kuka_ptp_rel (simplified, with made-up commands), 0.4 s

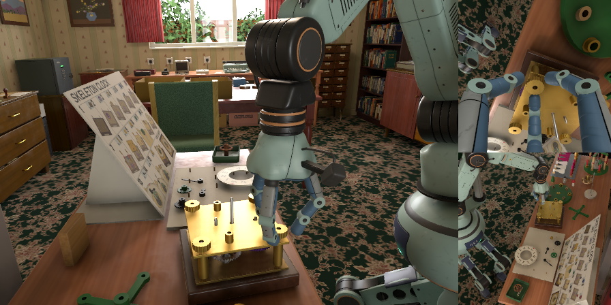R joints -56 19 98 -11 57 39, 272 400 95, -1 0 -100, 93 38 0, 33, tips 0 -25 146, 21 12 146, -21 12 146. Torso joints 143. Base. Camera 200 816 360, 32 -89 -33, -94 -33 -2

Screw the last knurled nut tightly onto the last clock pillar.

PTP_REL {A1 -0.11, A2 0.13, A3 -0.17, A4 -0.26, A5 0.28, A6 -48.12}
GRIP(33.5)
